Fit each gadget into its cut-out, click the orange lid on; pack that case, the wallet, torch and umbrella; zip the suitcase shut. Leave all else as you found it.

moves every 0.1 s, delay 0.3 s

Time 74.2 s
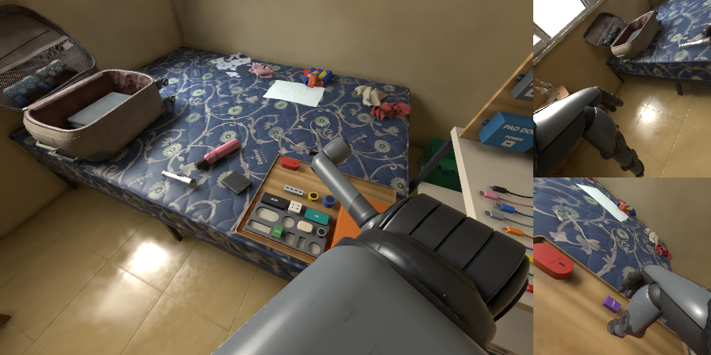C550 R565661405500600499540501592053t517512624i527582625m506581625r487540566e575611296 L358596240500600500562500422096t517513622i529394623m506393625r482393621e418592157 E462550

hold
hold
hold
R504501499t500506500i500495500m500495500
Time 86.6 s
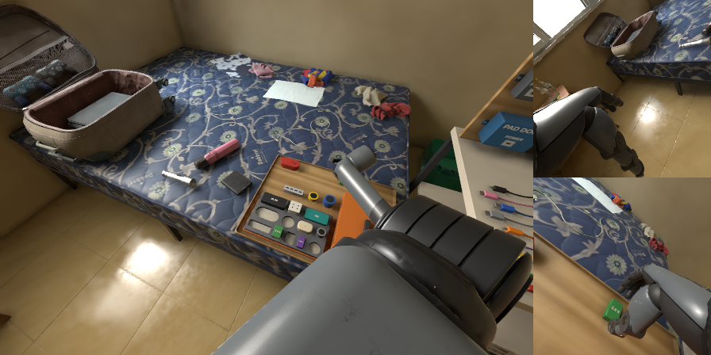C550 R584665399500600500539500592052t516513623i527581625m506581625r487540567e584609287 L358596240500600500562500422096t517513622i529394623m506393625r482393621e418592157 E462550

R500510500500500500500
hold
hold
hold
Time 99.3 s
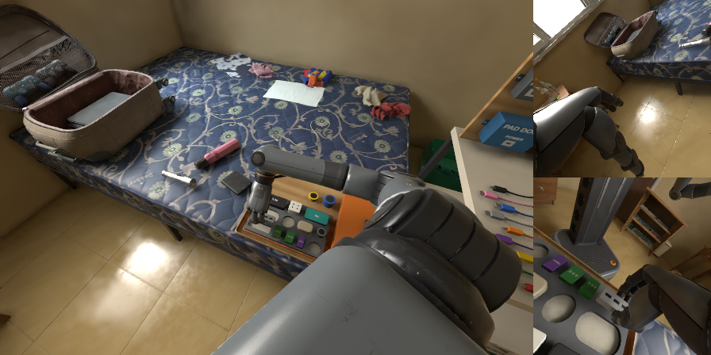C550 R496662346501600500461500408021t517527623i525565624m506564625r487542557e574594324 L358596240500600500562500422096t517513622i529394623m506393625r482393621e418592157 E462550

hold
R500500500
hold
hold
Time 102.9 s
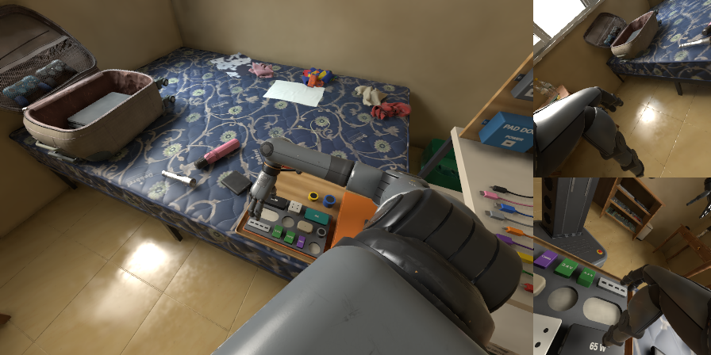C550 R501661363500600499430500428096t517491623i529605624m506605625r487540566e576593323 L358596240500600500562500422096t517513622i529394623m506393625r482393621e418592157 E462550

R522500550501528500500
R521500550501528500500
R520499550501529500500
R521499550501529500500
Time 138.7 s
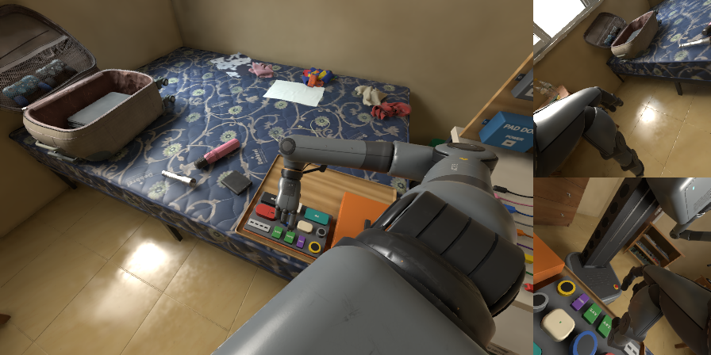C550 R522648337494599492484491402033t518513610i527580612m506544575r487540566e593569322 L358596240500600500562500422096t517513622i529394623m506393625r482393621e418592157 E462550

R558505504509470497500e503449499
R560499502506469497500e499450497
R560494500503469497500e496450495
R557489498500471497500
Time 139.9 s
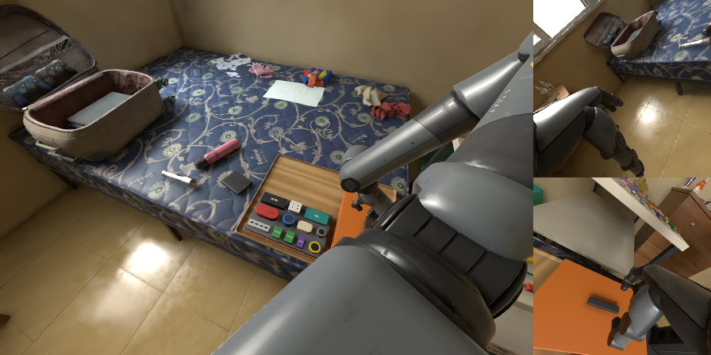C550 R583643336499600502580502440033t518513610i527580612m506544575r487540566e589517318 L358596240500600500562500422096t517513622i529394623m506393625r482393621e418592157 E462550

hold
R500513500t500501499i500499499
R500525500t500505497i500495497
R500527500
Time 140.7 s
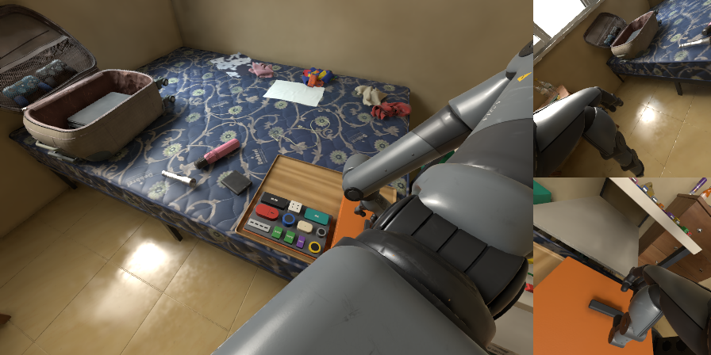C550 R586652336500600500583500444026t518517608i527575609m506544575r487540566e593526320 L358596240500600500562500422096t517513622i529394623m506393625r482393621e418592157 E462550

Rt500502500i500498500m500500499r500500501
Rt500502499i500496499r500500499
Rt499499501i500500501m500500501r500500501
Rt499500500i500498500
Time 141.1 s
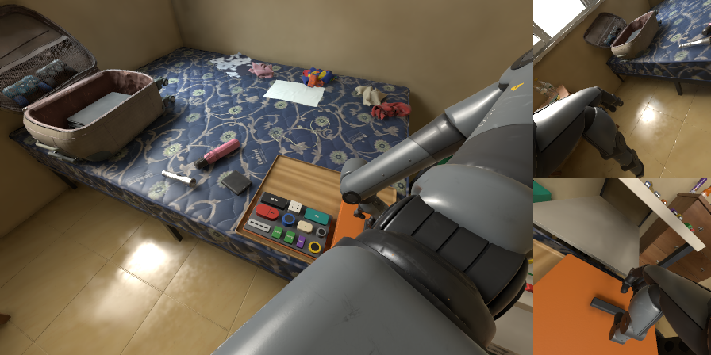C550 R586653336501600500583499444020t518521607i526571608m506544574r487540566e593527320 L358596240500600500562500422096t517513622i529394623m506393625r482393621e418592157 E462550

Ri500501501
R501501500i500501500
R502509498
R504517495
R504522494500499500500
R504523495
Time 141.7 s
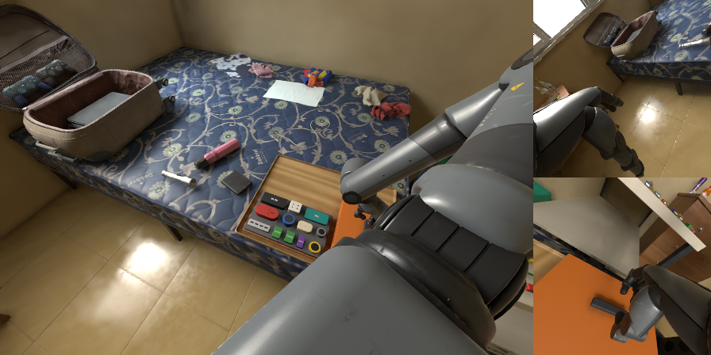C550 R586654336501600500583500444019t517522607i526570609m506544575r487540566e594529320 L358596240500600500562500422096t517513622i529394623m506393625r482393621e418592157 E462550

R502520497
R501515499
R500508500
hold
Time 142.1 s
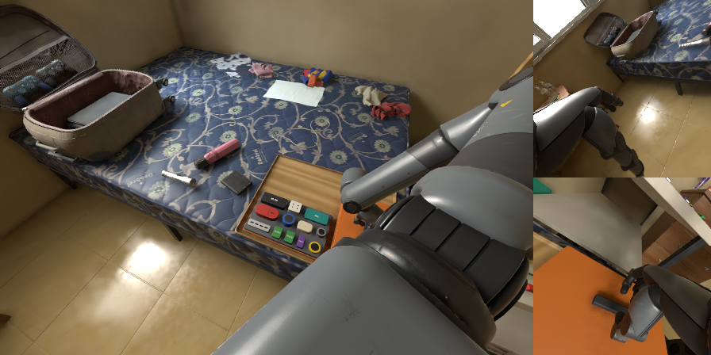C550 R588663334501600500583499444019t517522607i526571609m506544575r487540566e597538320 L358596240500600500562500422096t517513622i529394623m506393625r482393621e418592157 E462550

R500500500
hold
hold
R500502500
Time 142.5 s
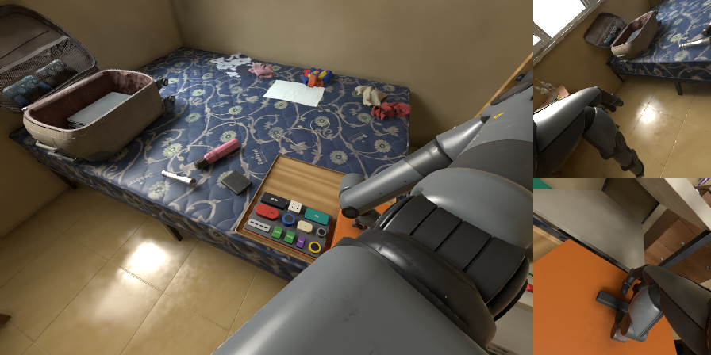C550 R588666334501600500583500445019t517522607i526571609m506544575r487540566e598541320 L358596240500600500562500422096t517513622i529394623m506393625r482393621e418592157 E462550

R500504500
R500504500
R500504500
R500505500
R500505500
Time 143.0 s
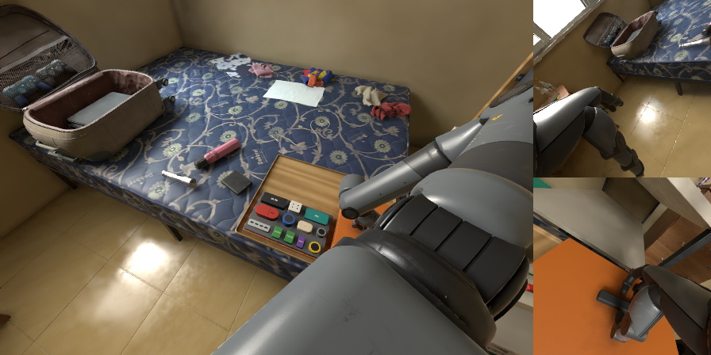C550 R588667334501600500583499444019t517522607i526571609m506544575r487540566e598542320 L358596240500600500562500422096t517513622i529394623m506393625r482393621e418592157 E462550

R500500500
hold
R500500500
hold
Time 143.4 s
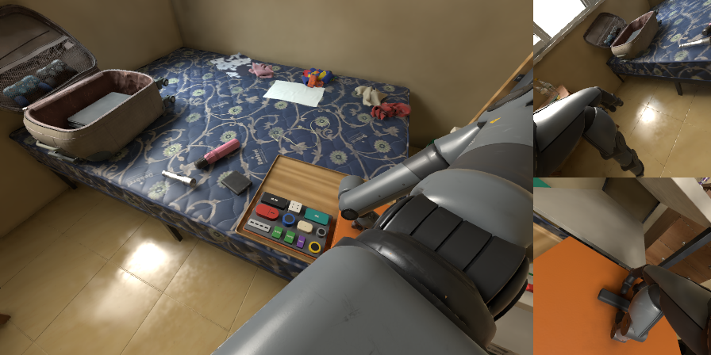C550 R588668334501600500583500444019t517522607i526571609m506544575r487540566e598543320 L358596240500600500562500422096t517513622i529394623m506393625r482393621e418592157 E462550

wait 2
Rt500504500i499496500
Rt500505500
R500501500i499495500
Ri499495500
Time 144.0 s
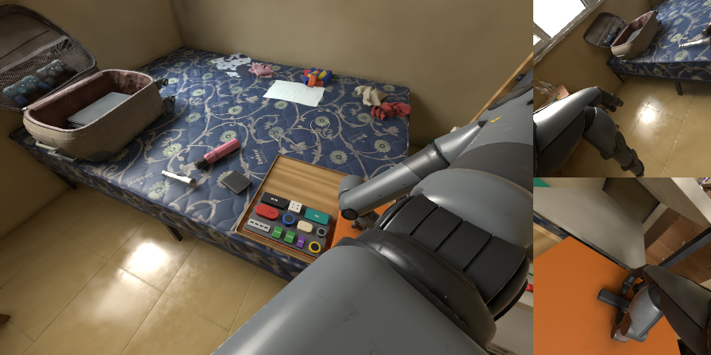C550 R588668334501600500583500444018t517522607i526570609m506544575r487540566e598543320 L358596240500600500562500422096t517513622i529394623m506393625r482393621e418592157 E462550

R500501500
Rt500502500i499495500
Rt500502500i499495500
Rt500503500
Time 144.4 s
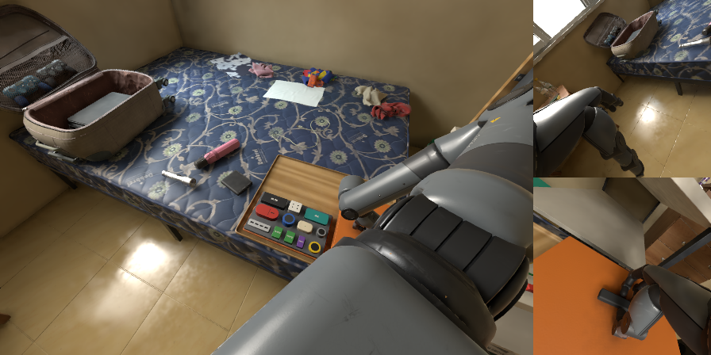C550 R588668334501600500583500445011t517526607i526564609m506544575r487540566e598543320 L358596240500600500562500422096t517513622i529394623m506393625r482393621e418592157 E462550

Rt500503500i499495500
Rt500499500i500500501
R500502500t501504499i500496498m500500499r500500499
R500502500t502511496i499490494m500500497r500500497
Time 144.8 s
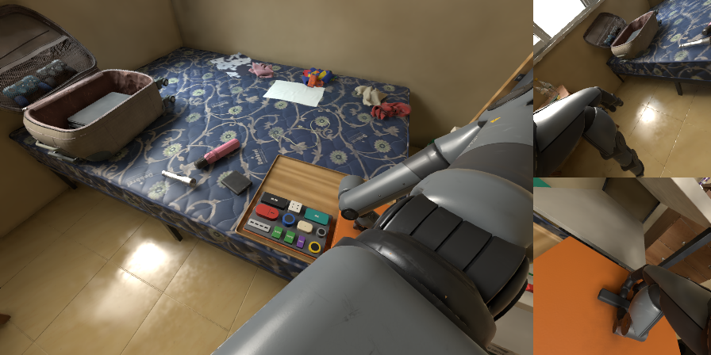C550 R588668334501600500583499444007t517528607i525559609m506544575r487540566e598543320 L358596240500600500562500422096t517513622i529394623m506393625r482393621e418592157 E462550

R500501500t503517493i499485491
Rm500500497r500500497
Rt503517493i499484491m500500497r500500497
Rm500500497
Rm500500497r500500497
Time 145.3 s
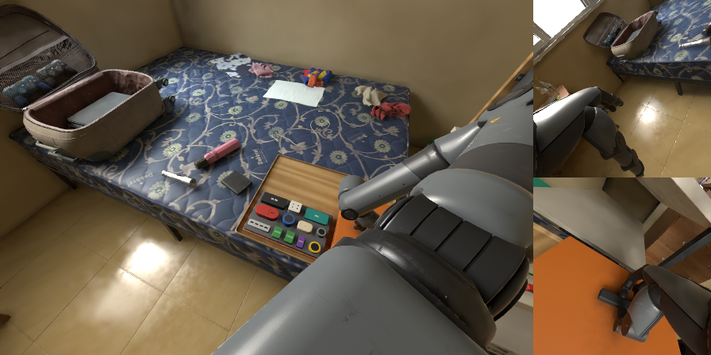C550 R588668334501600500583499444005t517530607i525559608m506544572r487540563e598543320 L358596240500600500562500422096t517513622i529394623m506393625r482393621e418592157 E462550

Ri499484490m500500497r500500497
hold
R500498500m500500497r500501497
R500490500
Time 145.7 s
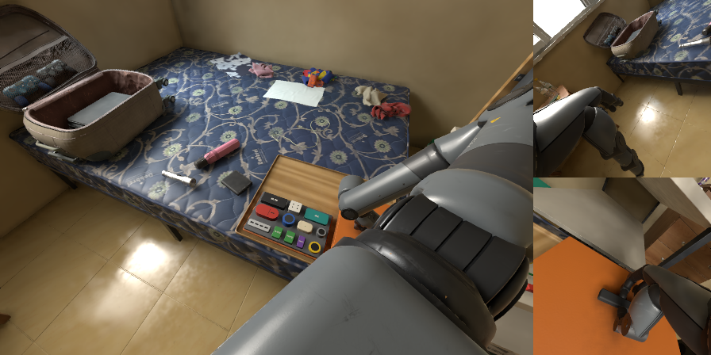C550 R588668334501600500583499444005t517530607i525558609m506544568r487541560e598543320 L358596240500600500562500422096t517513622i529394623m506393625r482393621e418592157 E462550

R500480500
R500472500m500501498r500501499
R497471500500502500500
R491477502500506500500
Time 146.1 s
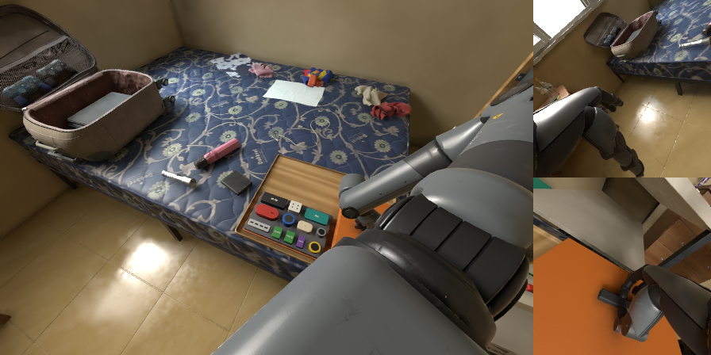C550 R587664333501600500583499444004t517531607i525559609m506544565r487541557e597538320 L358596240500600500562500422096t517513622i529394623m506393625r482393621e418592157 E462550

R483486504500511500500
R474494506499518501500
R468498508499522501500
R465499508500524500500
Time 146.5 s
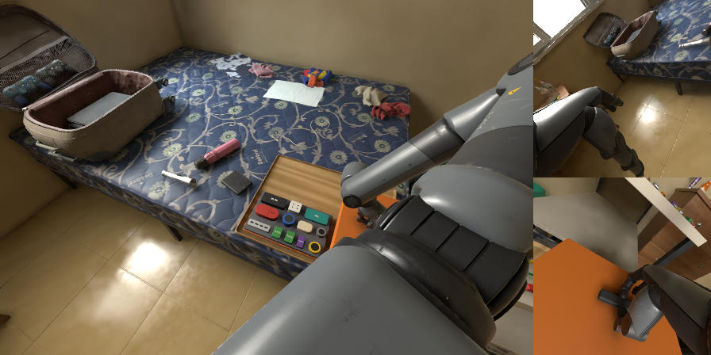C550 R584654334501600501578500437005t517531607i525559609m506545563r486542556e594529320 L358596240500600500562500422096t517513622i529394623m506393625r482393621e418592157 E462550

R464500507500524500500
R463500508500524500500
R464500508500524500500
R465500508500524501500
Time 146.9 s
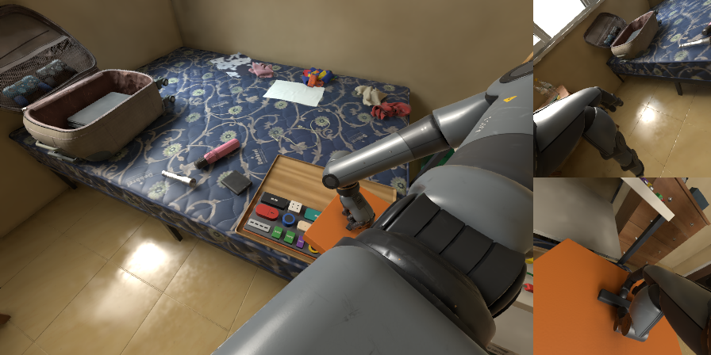C550 R569654337500600500551500414005t517531607i525559609m506545563r486542556e595537322 L358596240500600500562500422096t517513622i529394623m506393625r482393621e418592157 E462550

R464499508500524501500
R464499508500524501500
R464499508500524500500
R465500508500524500500
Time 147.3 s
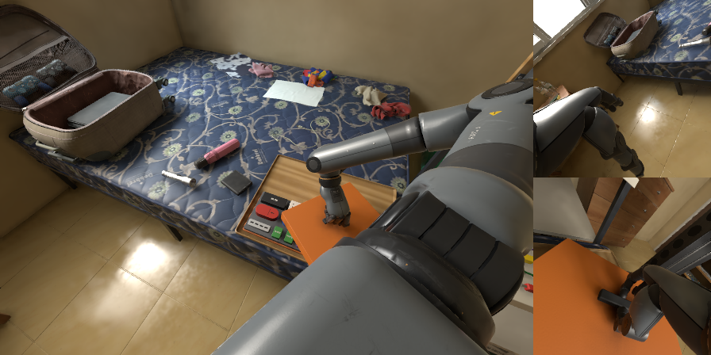C550 R553654341500600500517500401005t517531607i525559609m506545563r486542556e594546324 L358596240500600500562500422096t517513622i529394623m506393625r482393621e418592157 E462550

R465500508501524501500
R464499508501524501500
R466499507500523501500
R469499507500521500500
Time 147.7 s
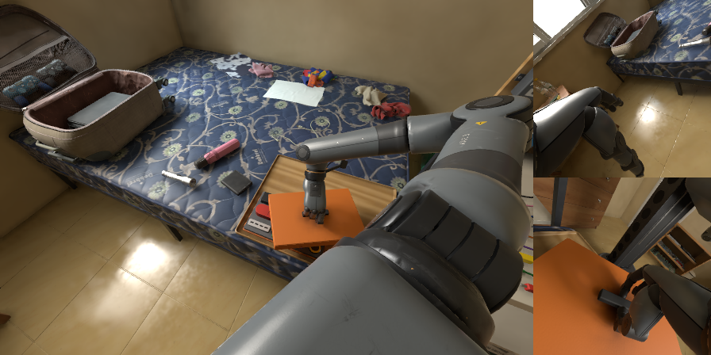C550 R537654345500600500480500402005t517531607i525559609m506545563r486542556e593553326 L358596240500600500562500422096t517513622i529394623m506393625r482393621e418592157 E462550

R474499505500518500500
R482499503501512501500
R489499502501507501500
hold
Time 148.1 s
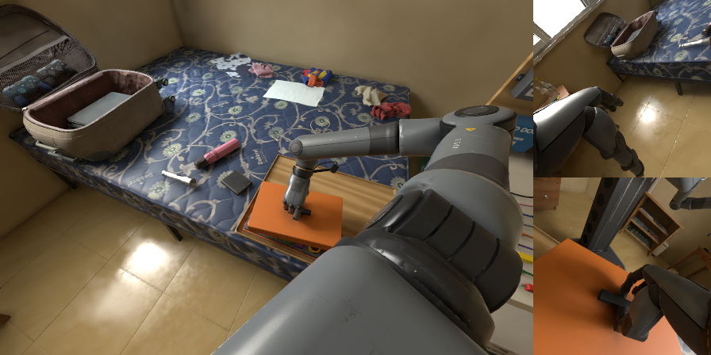C550 R523654347500600499450499413005t517531607i525559609m506545563r486542556e591557327 L358596240500600500562500422096t517513622i529394623m506393625r482393621e418592157 E462550

hold
hold
hold
Re502506497
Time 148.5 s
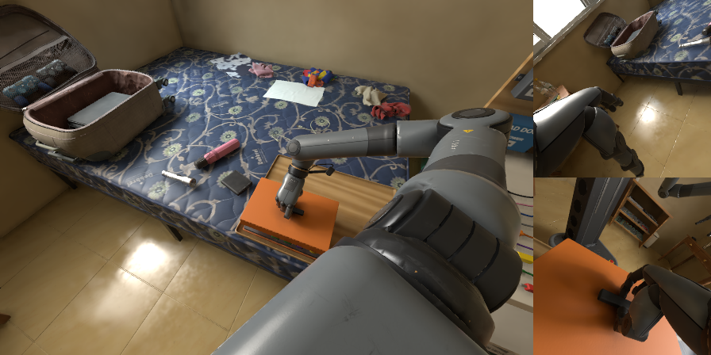C550 R521654348500600500445500417005t517531607i525559609m506545563r486542556e591558327 L358596240500600500562500422096t517513622i529394623m506393625r482393621e418592157 E462550

Re505516492
R500500499e507523488
Re506527486
Re505529484
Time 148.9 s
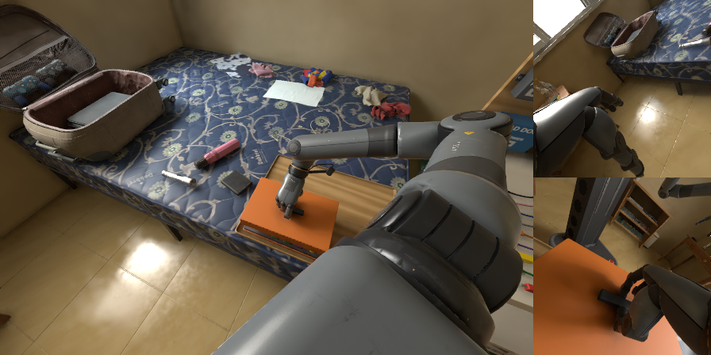C550 R521654348499600500445500417005t517531607i525559609m506545563r486542556e592561326 L358596240500600500562500422096t517513622i529394623m506393625r482393621e418592157 E462550

Re503532483
Re500535482
Re497536480
Re493536480
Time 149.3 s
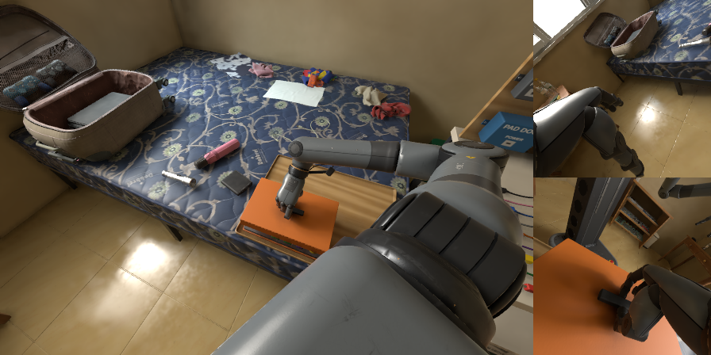C550 R521654348499600500445499417005t517531607i525559609m506545563r486542556e595574319 L358596240500600500562500422096t517513622i529394623m506393625r482393621e418592157 E462550

R499500500e490536480
Re491525487
hold
Rt503516493i499483488r500501500
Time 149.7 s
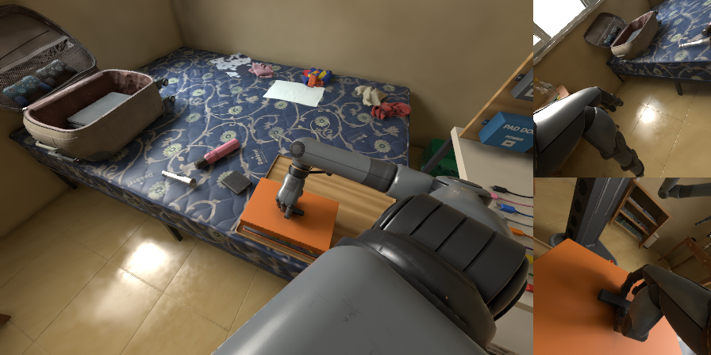C550 R521654348499600500445499417005t517531607i525559609m506545563r486542556e592589310 L358596240500600500562500422096t517513622i529394623m506393625r482393621e418592157 E462550

hold
hold
R500503500498501500500
R500508500496502499500
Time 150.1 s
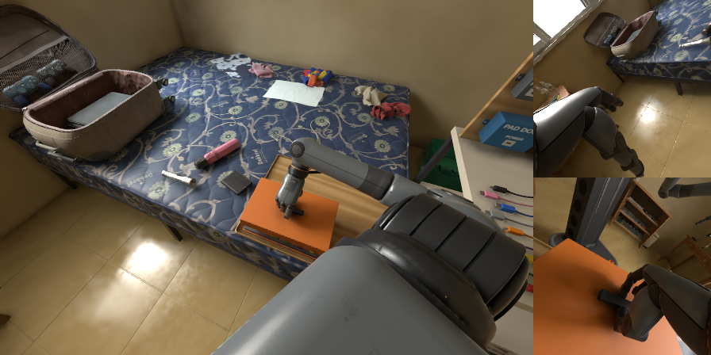C550 R521654348499600500445500417005t517531607i525559609m506545563r486543556e591592308 L358596240500600500562500422096t517513622i529394623m506393625r482393621e418592157 E462550

R500513500496502499500
R500515500
R500514500
R500511500500500500500
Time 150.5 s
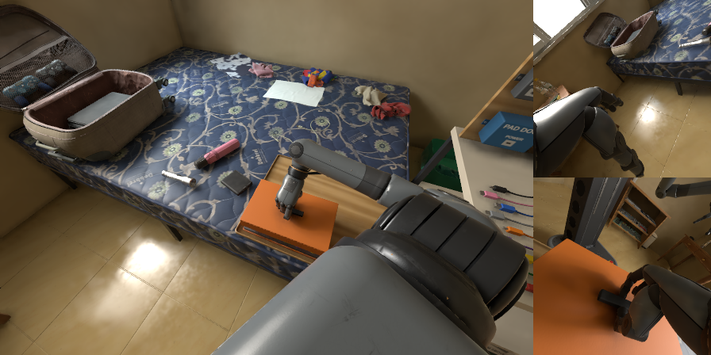C550 R521657348500600496443497418005t516531607i525559609m506545563r486543556e589593309 L358596240500600500562500422096t517513622i529394623m506393625r482393621e418592157 E462550

R500506500
hold
hold
hold
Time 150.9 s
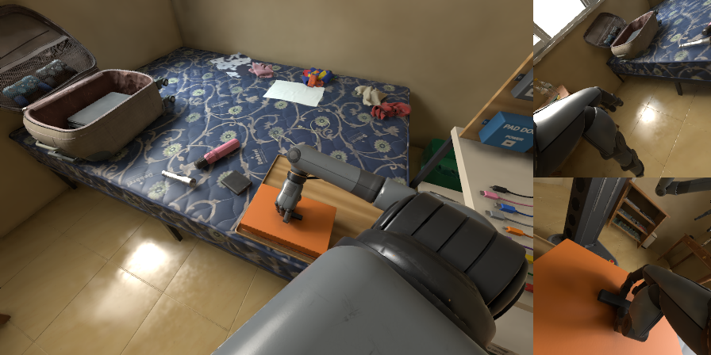C550 R521662348500600495443496418005t516531607i525559609m506545563r486543556e588595309 L358596240500600500562500422096t517513622i529394623m506393625r482393621e418592157 E462550

hold
R500500500
R499502501500501500500
R499504501
R500504500
R500504500
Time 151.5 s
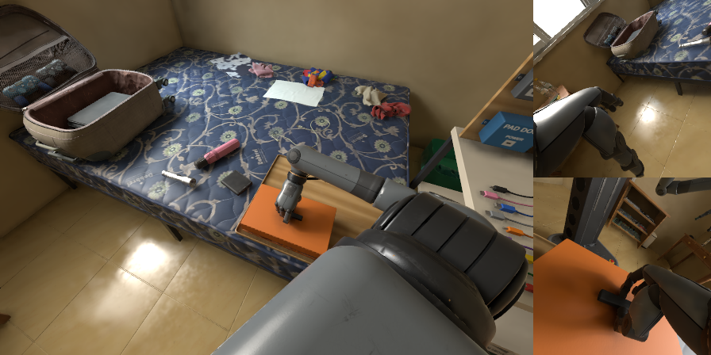C550 R521663348500600495442496418005t516531607i525559609m506545563r486543556e588595309 L358596240500600500562500422096t517513622i529394623m506393625r482393621e418592157 E462550

R500504500
R500503500
R500503500
R500503500
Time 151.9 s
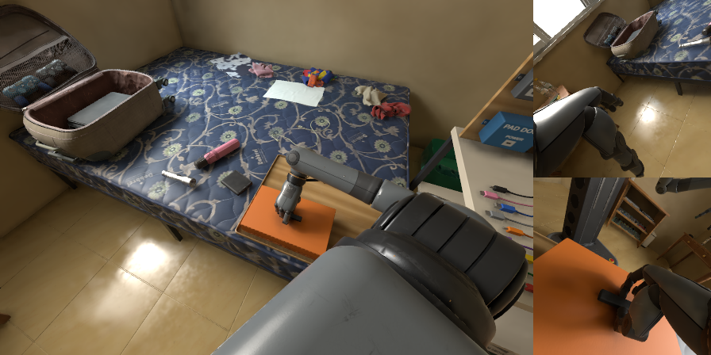C550 R520665348500600495442496419005t516531607i525559609m506545563r486543556e587596309 L358596240500600500562500422096t517513622i529394623m506393625r482393621e418592157 E462550

R500499500
hold
hold
hold
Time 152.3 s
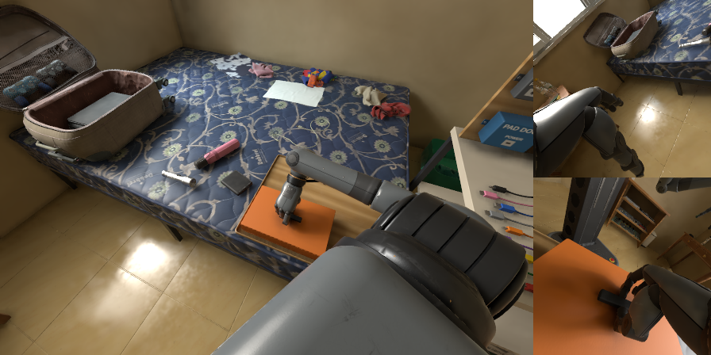C550 R521666348500600495442496419005t516530607i525559609m506545563r486543556e587596309 L358596240500600500562500422096t517513622i529394623m506393625r482393621e418592157 E462550

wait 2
R500500500
R500502500
R500505500
R500508500
R500510500
R500512500
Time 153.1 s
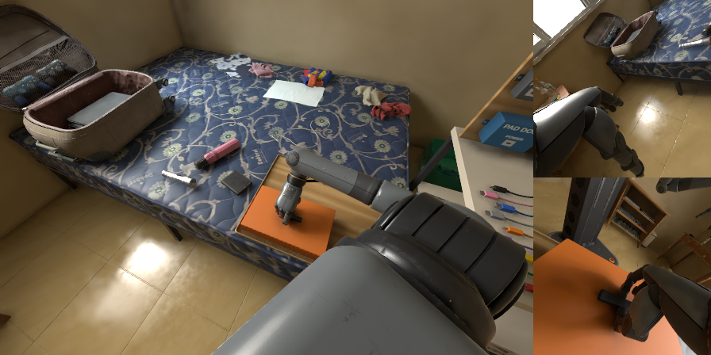C550 R521666348500600495442496419005t516530607i525559609m506545563r486543556e587596309 L358596240500600500562500422096t517513622i529394623m506393625r482393621e418592157 E462550

R500514500t503517493i499484490
R500514499
R500514499
R500515499
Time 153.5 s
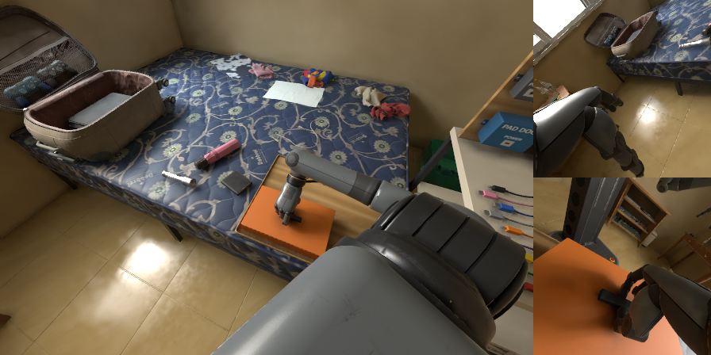C550 R520666349500600496442497418005t516530606i525559608m506545563r486543556e586596310 L358596240500600500562500422096t517513622i529394623m506393625r482393621e418592158 E462550

hold
R500515499
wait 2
R500510499 L501508506501494497500
R500504499 L502517509502487493500
R500493500 L503522512502484491500
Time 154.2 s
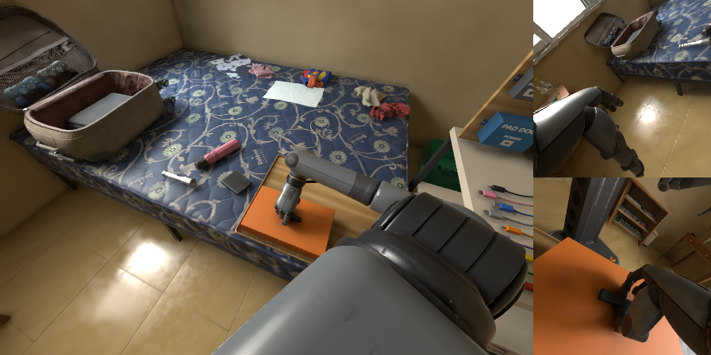C550 R520667349501600497442498418005t517530606i525559608m506545563r486543556e586596310 L358596240500600500562500422096t517513622i529394623m506393625r482393621e418592158 E462550

R500482500 L504524513503482491500
R501470501 L506526514504480490500
R504464503500501500500 L508527515504479490500
R507464505500505499500 L510528520504478490500
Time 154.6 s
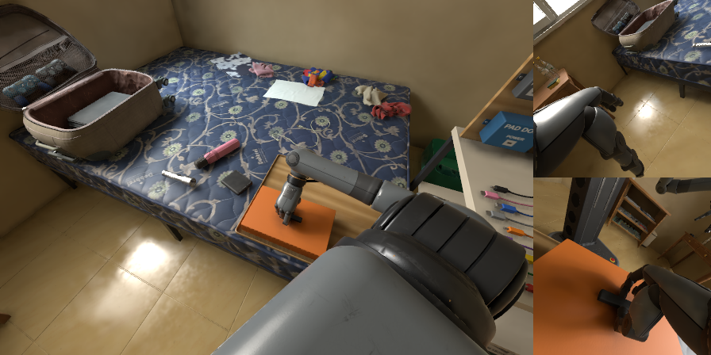C550 R521664347500600495442496419004t516531608i525559610m506545563r486543556e588595308 L360604244512599505578494438096t517513622i529394623m506393625r482393621e419595159 E462550

R510471507500510499500 L513527524504477491500
R512478508501514500500 L516525527505477491500
R515481509501517500500 L518524530506476492500
R516482510500518499500 L520521532506476493500
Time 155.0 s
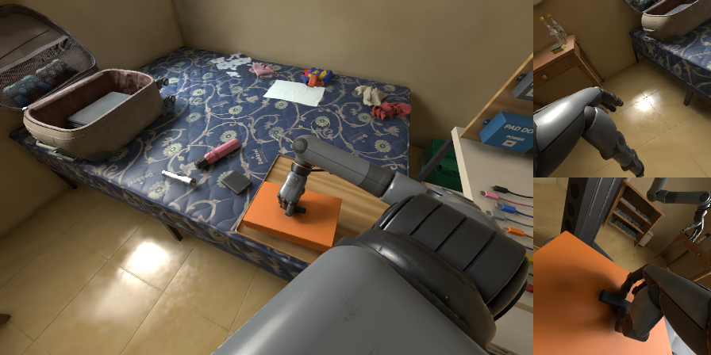C550 R524651350501600495436496423004t515531608i525559610m506545563r486543556e592590308 L364616253523596517593484467096t517513622i529394623m506393625r482393621e421601165 E462550

R517484512500519499500 L523517534507476493500
R518484512501519499500 L526512537508477494500
R519484511501518499500 L528508538508477496500
R519483512501518499500 L530502538510478497500
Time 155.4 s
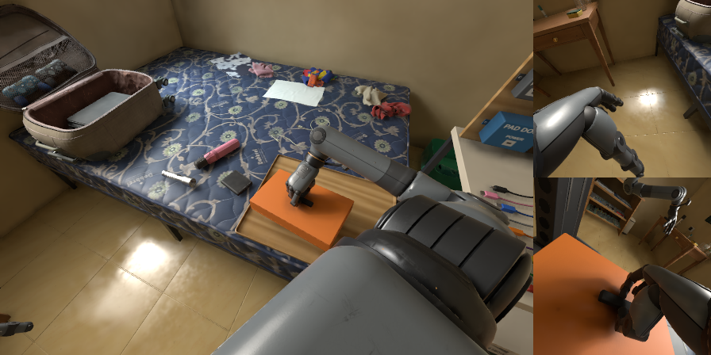C550 R531644355500600495418497443004t515531608i525559610m506545563r486543556e598588302 L373625268524591535597474500096t517513622i529394623m506393625r482393621e424610176 E462550

R518484512501518499500 L532498538511479498500e516515531
R518484512501518499500 L533493537512480498500e516512531
R518484511500518499500 L534488536513481499500e519510532
R518483511501518499500 L535483533514482499500e521509531
